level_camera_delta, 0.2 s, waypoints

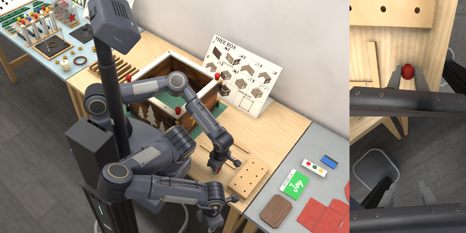R 131 1148 454, 0 100 0, 41 0 -91, 49. L 207 1291 761, 0 100 0, -70 0 -72, 26. Base. Camera 1313, 1 77 64, 100 -1 0

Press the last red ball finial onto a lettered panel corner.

R500500500 L500474502500500500474 B500500500
